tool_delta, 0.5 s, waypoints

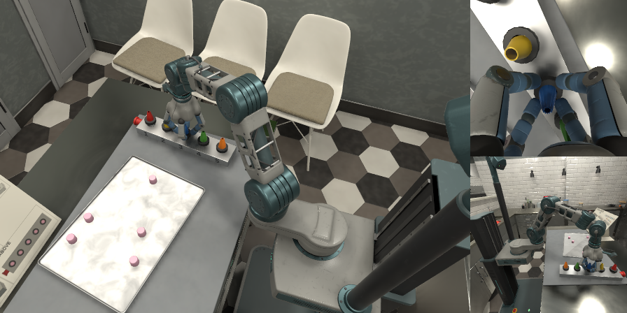R -127 915 806, 0 100 0, 100 0 -7, 35, tips 0 -28 156, 27 0 157, 0 26 157, -27 0 157. Base. Camera 993, 4 79 61, 100 -5 0

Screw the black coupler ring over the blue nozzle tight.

R500500491500500455505t500497500i503500500m500503500r497500500 B500500500
